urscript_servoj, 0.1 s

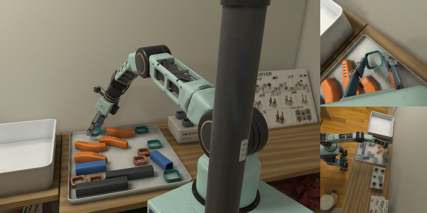R joints 5 71 -3 48 35 43 -65, 811 12 55, 40 30 -87, 61 -79 0, 58. Torso joints 419. Base. Camera -317 415 608, 77 -52 -35, -56 -83 1
servoj([0.0848, 1.2425, -0.0592, 0.8358, 0.6056, 0.7557, -1.1359])
rq_move(149)
set_torso([0.419])
set_base([0.000, 0.000, 0.0000])

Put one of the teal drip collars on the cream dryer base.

servoj([0.1122, 1.1470, -0.0746, 0.9196, 0.5962, 0.7757, -1.1109])
rq_move(165)
set_base([0.000, 0.000, -0.0001])
